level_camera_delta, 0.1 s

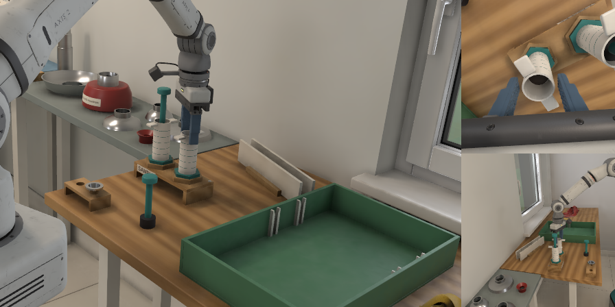R -51 489 1377, 0 100 0, -36 0 93, 51. Camera 639, 3 36 93, 100 -9 0

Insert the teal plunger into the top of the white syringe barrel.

R500494500500500500500
